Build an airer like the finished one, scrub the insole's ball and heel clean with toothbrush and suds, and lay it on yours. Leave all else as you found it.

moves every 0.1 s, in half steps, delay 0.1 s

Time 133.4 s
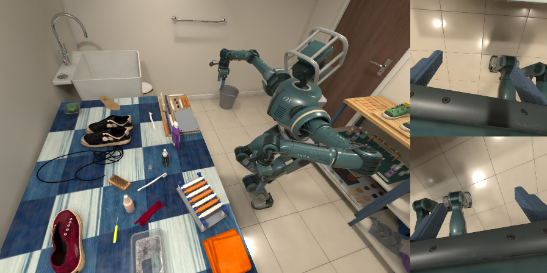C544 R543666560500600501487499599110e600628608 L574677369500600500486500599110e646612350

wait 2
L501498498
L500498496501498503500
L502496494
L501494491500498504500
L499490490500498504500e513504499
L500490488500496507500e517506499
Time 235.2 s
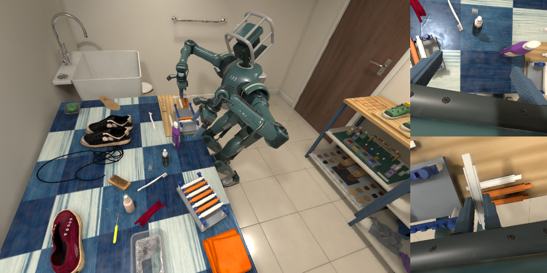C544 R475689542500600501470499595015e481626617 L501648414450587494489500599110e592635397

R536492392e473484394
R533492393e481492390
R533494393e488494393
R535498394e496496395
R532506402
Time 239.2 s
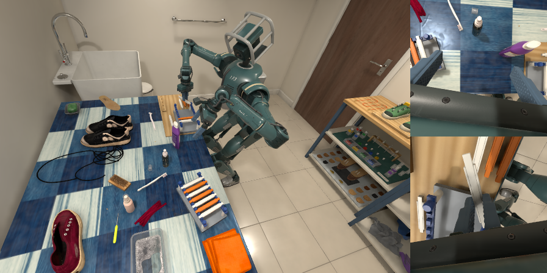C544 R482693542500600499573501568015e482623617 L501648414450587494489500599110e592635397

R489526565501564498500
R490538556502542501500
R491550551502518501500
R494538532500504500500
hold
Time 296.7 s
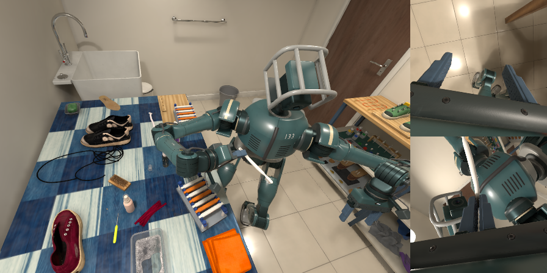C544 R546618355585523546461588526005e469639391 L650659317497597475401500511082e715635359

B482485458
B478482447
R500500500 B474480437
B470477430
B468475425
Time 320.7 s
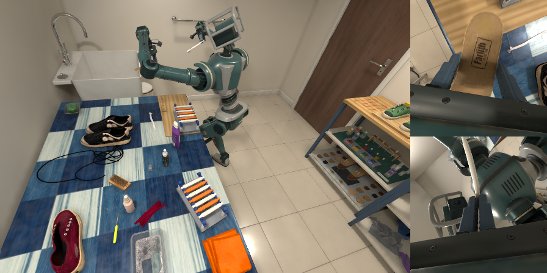C544 R504618630512523404538589526005e566639688 L428645557524597492468500405061e435617493

L498500499
L500500500500500500500
B497501499
B492503498
B485506496
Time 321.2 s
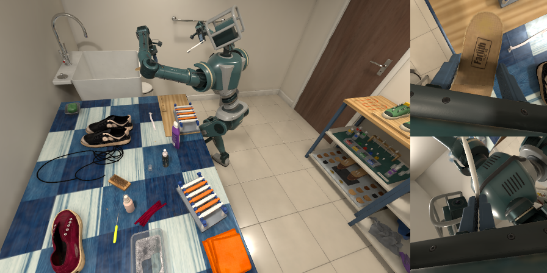C544 R504618630512523403539588526005e566639688 L428646557525597492467500406061e435617493

B479508495
B473510493
B467512492
B462514490
B457516489
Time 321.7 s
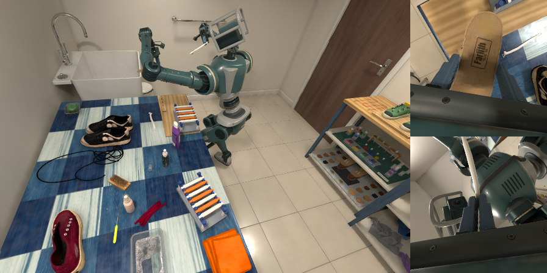C544 R512618620510523403539589525005e575639677 L434646548524597491465500406061e440617485

B452518487
B448520486
B444522485
B440523484
B437525483
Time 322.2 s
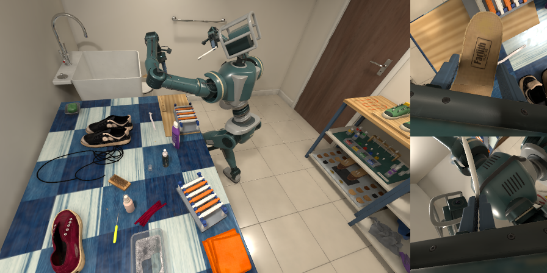C544 R528618598505523403540589523005e593639652 L447646530524597490461500408061e450617466

B434526483
B432526483
B430526482
B429527481
B428528481
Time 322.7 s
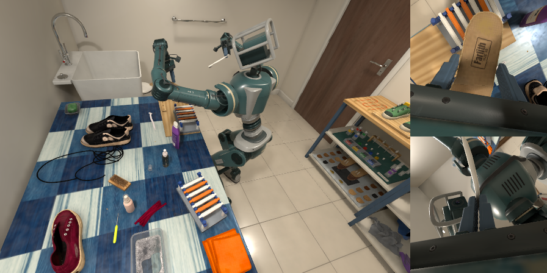C544 R548618567499523403542589521005e617639616 L463646504523597489455500410061e462617440

B429528481
B429528481
L500500500 B430527482
B431526482
B434526483
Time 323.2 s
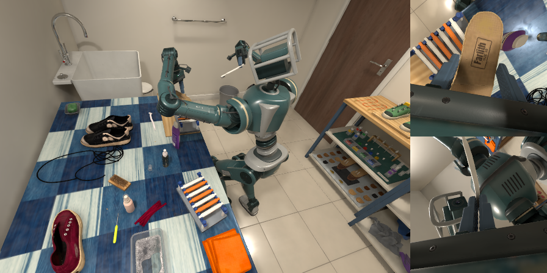C544 R568618532492523403543589518005e640639576 L479646475522597487449500414061e474617411

B437525483
B440523484
B443521485
B447520486
B451519487
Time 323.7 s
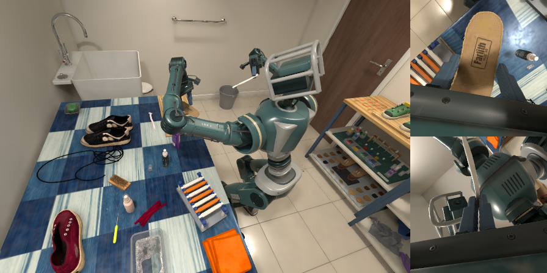C544 R583618500487523404544589515005e658639540 L491646449521597486444500417061e482617385

B456517489
B461515490
B467513491
B472510492
B478508494
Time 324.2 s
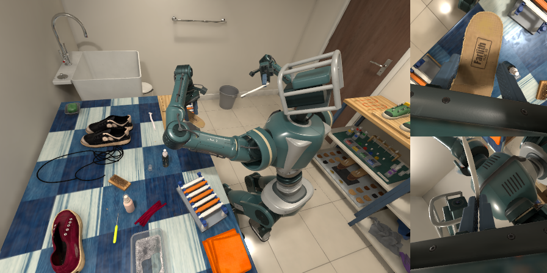C544 R592618478483524404544589514005e668639515 L498646430521597485441500419061e486617368

B484506496
B490504498
hold
hold
hold
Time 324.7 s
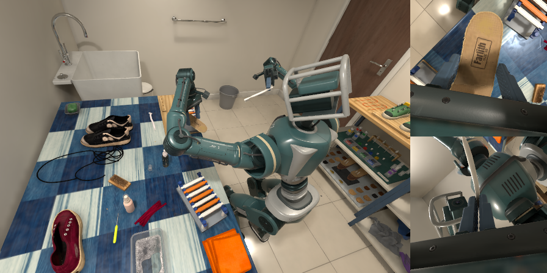C544 R595618470481524405545588513005e672639507 L500646424521597485440500420061e488617361

hold
hold
L509510501500522500500
L519520500500546500500e503488507
L523524501499560502500e507474507
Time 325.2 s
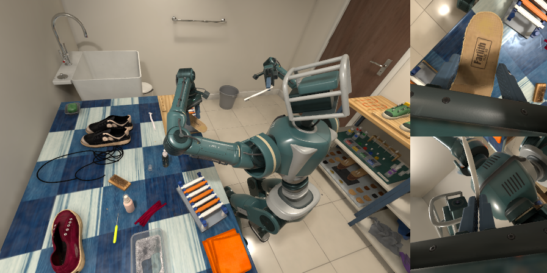C544 R595618471482524405545588513005e672639507 L501646424520597484436500423061e488617362

L523520501500562500500e507476512
L523516501500564500500e502490516
L523514501500566500500e501496517
L522524502500566500500e499502516
L519542503500560500500e496510514
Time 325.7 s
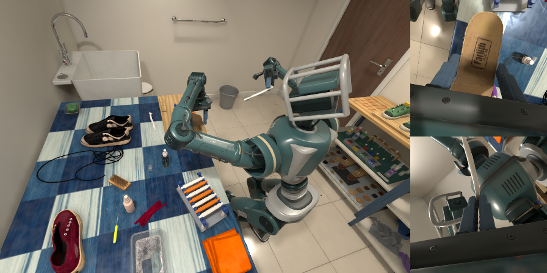C544 R595618471482524405545588513005e672639507 L507651424508597475405500470061e489613365

L513564501500540500500e493520507
L509580501500520500500e492526502
L504586500e491530499
L502586501e492530502
L500586500e493528500
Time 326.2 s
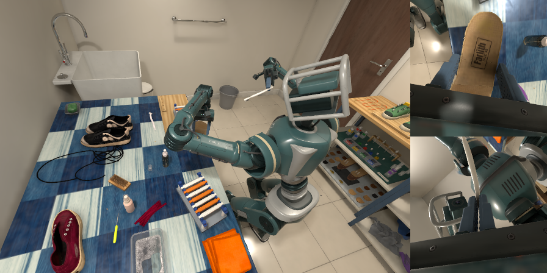C544 R595618471482523405545588513005e672639507 L510668425500596474400500501061e487618368

L500586500
L499586502
L500584500
L500578488
L500570474
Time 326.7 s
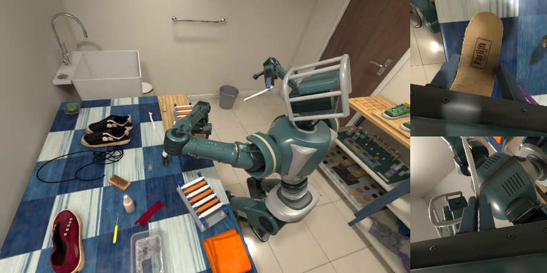C544 R595618471481524405545588513005e672639507 L510691425500596474400500501061e485626369

L499566468
L501566469
L501562479
L500552488
L500530496
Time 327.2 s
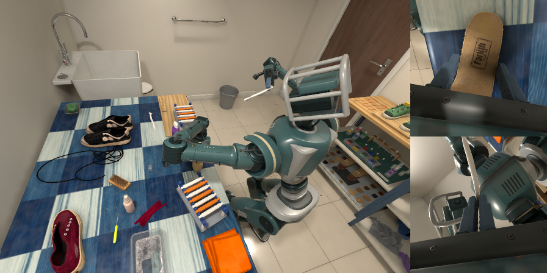C544 R595618471482524405545588513005e672639507 L510708418500597474400500501060e485633365

hold
L500500500
hold
hold
L499504502
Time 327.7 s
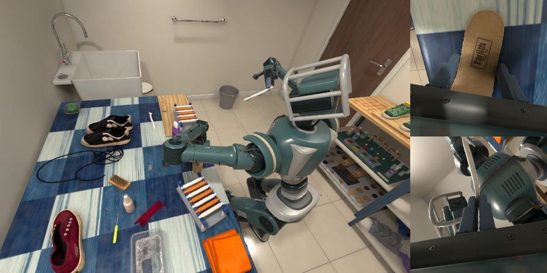C544 R595618471482523405545588513005e672639507 L510712417500597474400500501060e485635365

L499508502
L500510500
L500510500
L500510500
L500500500
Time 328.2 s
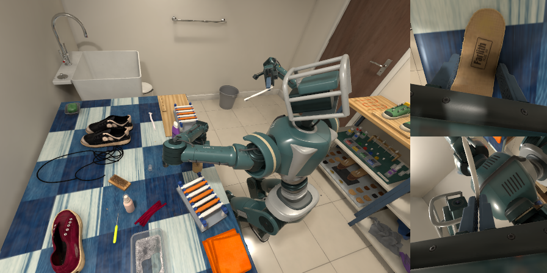C544 R595618471482523405545588513005e672639507 L510714417499597474400500501061e484635366

hold
hold
hold
hold
hold
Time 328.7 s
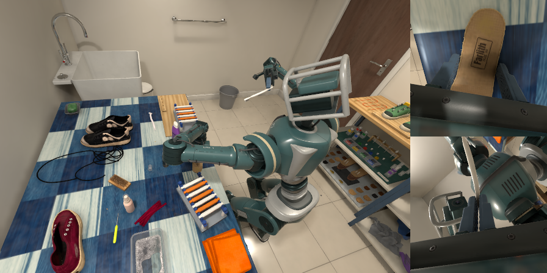C544 R595618471482523405545588513005e672639507 L510714417500597474400500501060e484635366

hold
L500498500
hold
hold
hold
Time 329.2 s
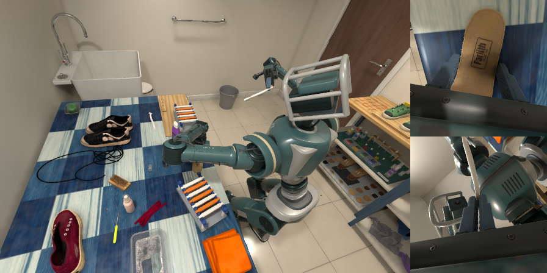C544 R595618471482523405545588513005e672639507 L510714417500597474400500501060e485635366

R474518493498502499500
R448538488
R433562483496502500500
R431576482496504500500
R432584480e462534499
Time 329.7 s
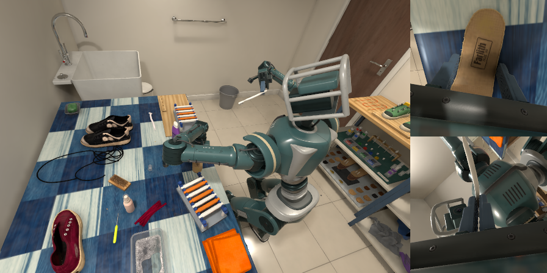C544 R587625468481522404545588511005e666643508 L510714417500597474400500501060e484635365

R433586478498502499500e461528498
R434586474499502497500e456536495
R436586470e452538493
R437586469
R439586465
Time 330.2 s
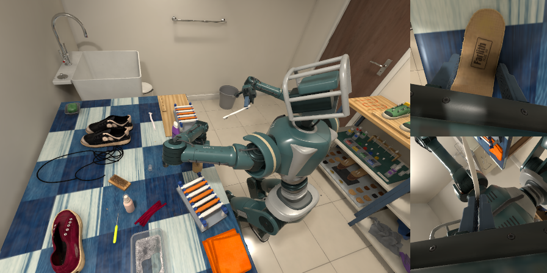C544 R569647462480520404547588509005e654652507 L510714417500597474400500501060e485635366

R441586462
R444586461
R443586459503500499500e449532479
R444584454
R442578450504498500500
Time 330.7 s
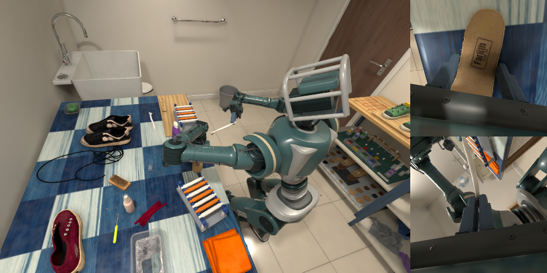C544 R554670452480521404547588509005e641663502 L510714417500597474400500501060e485635366

R441574448505498503500
R445574453505498503500
R458572461
R476546478
R491518492
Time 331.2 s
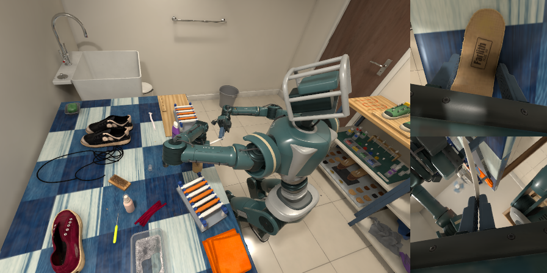C544 R540689440481523404545588512005e626671493 L510714417500597474400500501060e485635366

hold
hold
hold
hold
R502502501
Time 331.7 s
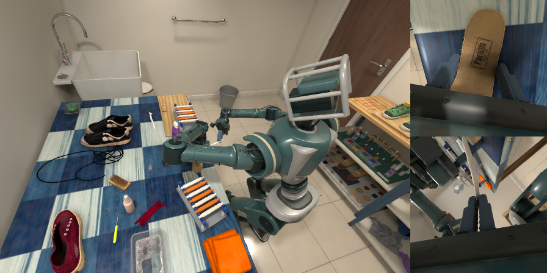C544 R539691439481523405545588513005e625672492 L510714417500597474400500501060e485635366

R502506501
R500510500
R500510500
R500510500
R500510500
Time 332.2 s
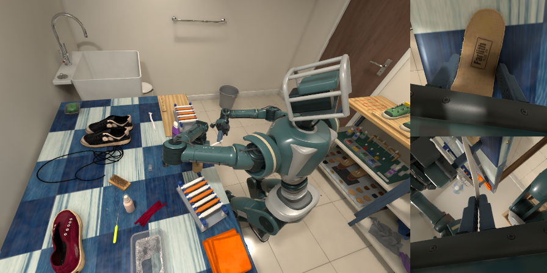C544 R539693439481523405545588512005e625673492 L510714417500597474400500501060e484635365

R500512500
R500512500
R500498500
R498494499
hold
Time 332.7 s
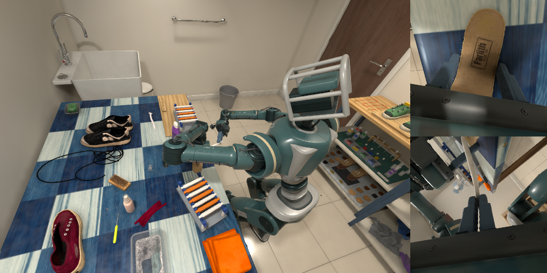C544 R539695439481522404544589512005e625674491 L510714417500597474400500501060e485635365

hold
hold
hold
R510500521
R519498541
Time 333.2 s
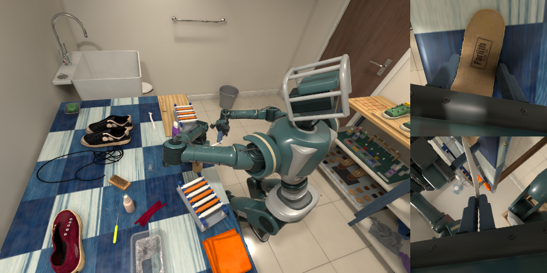C544 R539694439481523405545588513005e625673491 L510714417500597474400500501060e485635366

R525498554498500499500
R519498548
R489502524
R458506499
R441508481
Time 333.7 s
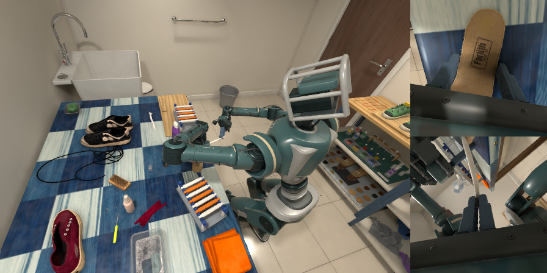C544 R542694449481523404545588512005e627672493 L510713417500597474400500501060e485635366

R444506483500500500500
R486506496 L500500500
R532506509
R560504517
R557500515e558500532
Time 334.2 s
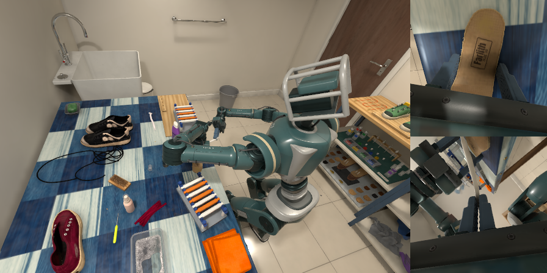C544 R535695447481522404544589512005e620672489 L510714417500597474400500501060e484635365

R515496503
R469496489
R439500480
R443504482
R486506496
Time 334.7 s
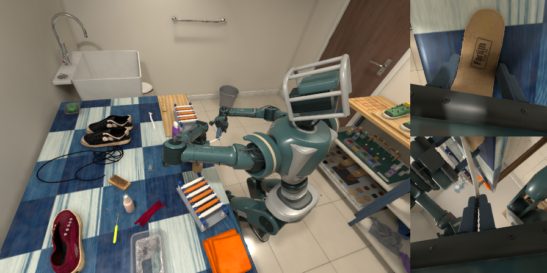C544 R536694447482522404545588512005e620671489 L510714417500597474400500501061e484635365

R531506511
R560504517
R560498515
R515496503
R467496488
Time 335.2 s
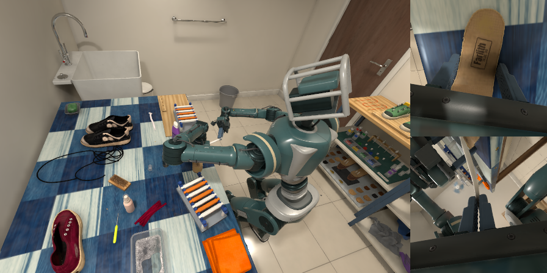C544 R542695449481522404545589511005e627673492 L510714417500597474400500501060e485635366

R439500480
R443502482
R486506496
R532506509
R562504518e565504540
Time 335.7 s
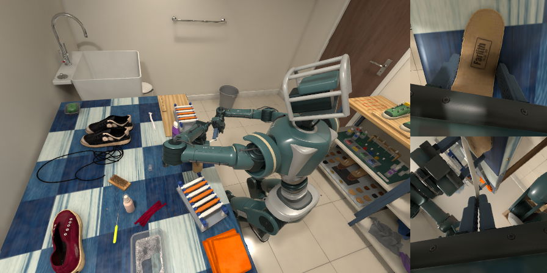C544 R533695446482522404545589512005e618672487 L510714417500597474400500501060e484635365

R559498516
R515496503
R465498487
R438500479
R441502481
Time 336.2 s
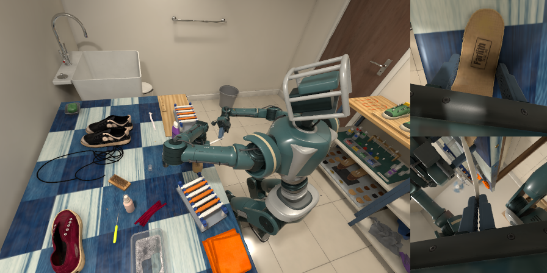C544 R540695447481522404545588512005e625672492 L510714417500597474400500501060e485635365

R484506495
R534506510
R564504520
R560498517
R515496503
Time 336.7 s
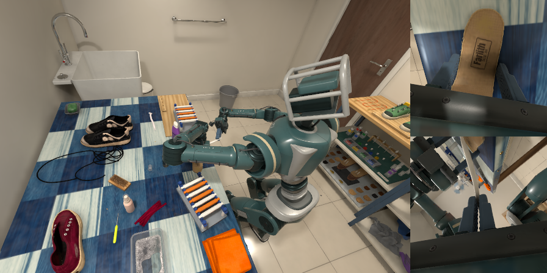C544 R539695447481522404544589511005e625673491 L510714417500597474400500501060e484635365

R466496490
R436500480
R441502481
R484506495
R534506510e537502524
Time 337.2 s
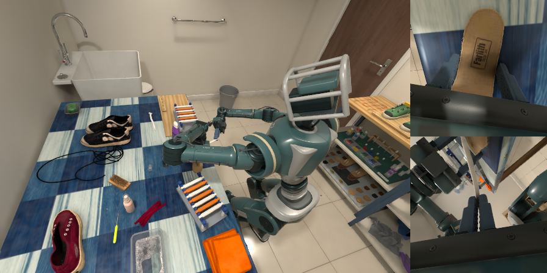C544 R533695445482522404545589512005e618672487 L510714417500597474400500501061e484635365

R564504520
R561498516
R516496501
R465496487
R435500479
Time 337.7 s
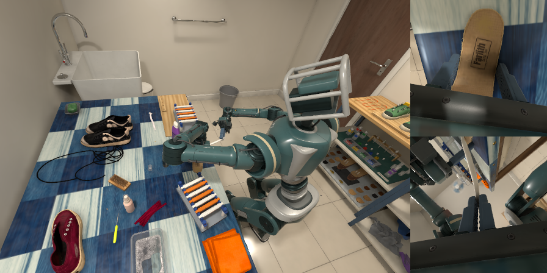C544 R543695448481522404545589511005e628673493 L510714417499597474400500501060e485635365

R438504482
R486506496
R534506510
R564504520
R560498517
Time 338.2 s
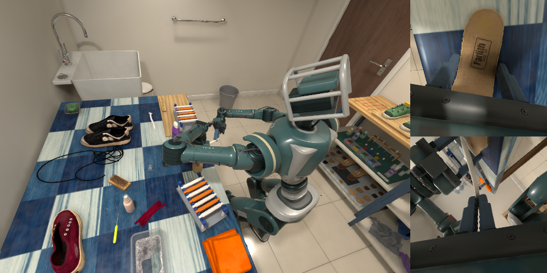C544 R536695445481522404544589512005e621673489 L510714417500597474400500501060e484635365

R517496504
R467496488
R435500479e431482470
R436502480
R472506492
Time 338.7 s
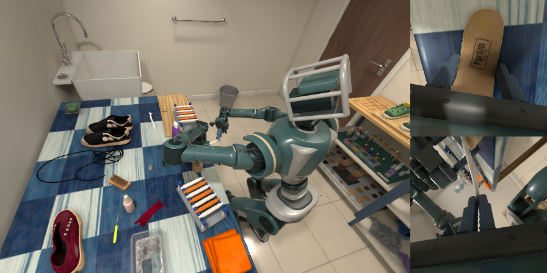C544 R536695445482522404545588512005e621672490 L510714417500597474400500501061e484635365

R509508501
R519506507
hold
hold
hold
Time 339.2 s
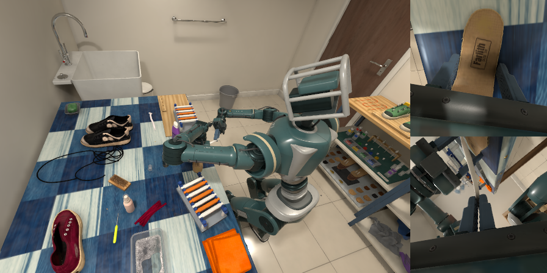C544 R535695445481522404544589511005e620672489 L510714417500597474400500501060e485635365

R540500509504502498500
R568498516506504499500
R535496508506504499500
R472496492
R434500481501498498500
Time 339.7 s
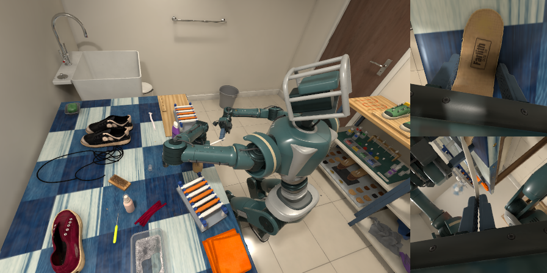C544 R543695447479524405544589512005e630673494 L510713417499597474400500501060e485635365

R438502482
R484504495
R534506510
R564504520
R563498517e564498534
